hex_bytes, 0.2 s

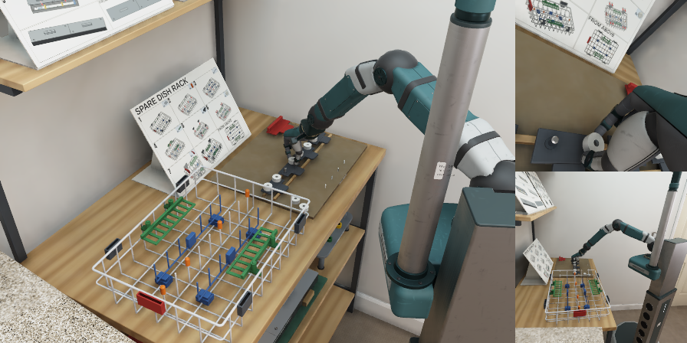R 113 953 1394, 0 100 -1, -47 0 88, 14, tips 15 27 124, 15 66 126, 6 45 63. Base. Camera 998, 0 58 81, 100 0 0

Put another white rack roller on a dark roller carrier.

8057F67AC77C8097FED2C7FF7F48017FF810802800800800800800800
